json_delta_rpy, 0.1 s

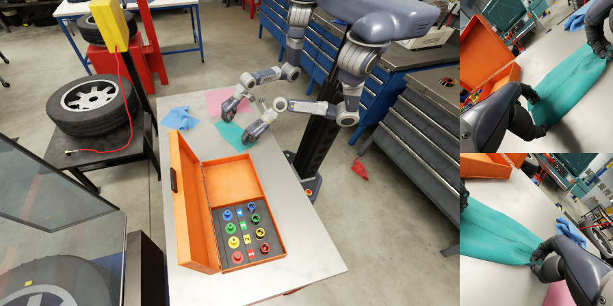R 447 -111 15, 0 0 -100, 98 19 0, 0, tips 16 44 122, 23 57 125, 6 56 124, -10 43 56, -22 41 51. L 384 78 18, 10 2 -100, -97 -21 -10, 50, tips 15 -14 124, 24 -79 125, 6 -79 125, -10 -40 66, -21 -39 60. Base. Camera 670 765 817, -16 -62 -77, -97 26 -1

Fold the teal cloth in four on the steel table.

{"left": {"position": {"x": -1.4, "y": 0.4, "z": -0.1}, "grip": 0.48, "thumb": {"thumb_x": -0.1, "thumb_y": 3.8, "thumb_z": -0.1}, "index": {"index_x": 0.0, "index_y": -0.9, "index_z": 0.0}}}
